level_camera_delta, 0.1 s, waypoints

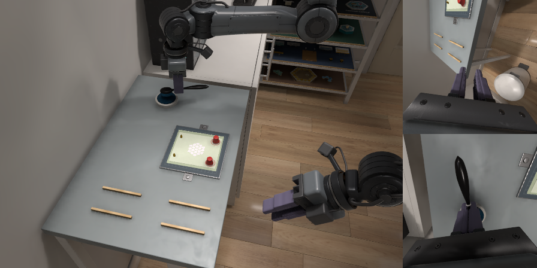R -72 590 759, 0 100 0, 8 0 -100, 5. L 143 551 315, -71 69 13, 68 72 -13, 20. Base. Camera 641, 0 72 69, 100 0 0

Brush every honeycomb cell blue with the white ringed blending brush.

R507488481500485500495 L500500500500500500500 B500500500
